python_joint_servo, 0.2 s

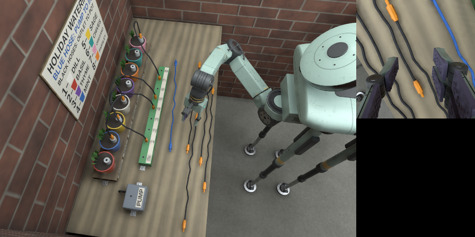R joints 51 105 -56 113 -63 100 9, 615 105 118, 11 20 -97, 89 -45 1, 46. Torso joints 489. Base. Camera 601 621 1131, 6 -45 -89, -99 -13 0
arm.servo_j([0.882, 1.838, -0.982, 1.973, -1.103, 1.750, 0.164])
arm.gripper.move(0.046)
torso.move(0.489)
base.move(0.000, 0.000, 0.000)

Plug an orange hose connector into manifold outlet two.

arm.servo_j([0.931, 1.875, -1.019, 1.973, -1.049, 1.810, -0.001])
